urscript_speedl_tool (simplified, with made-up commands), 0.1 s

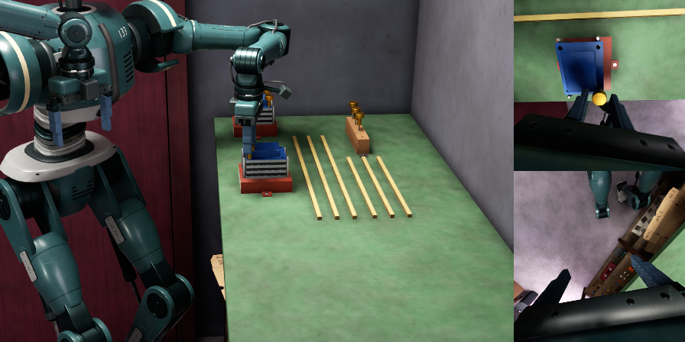R -349 572 1539, 0 100 0, 65 0 76, 110. L -15 708 1817, 1 100 2, -19 2 -98, 37. Base. Camera 1623, 0 39 92, 100 0 0

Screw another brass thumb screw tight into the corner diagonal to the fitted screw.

right: speedl(in_tool([0.000, 0.000, 0.000, 0.00, 0.00, 0.00]), a=5)
right: rq_move(0)
left: speedl(in_tool([0.012, -0.025, -0.093, 0.00, 0.00, -0.09]), a=5)
left: rq_move(168)
set_base([0.000, 0.000, 0.00])
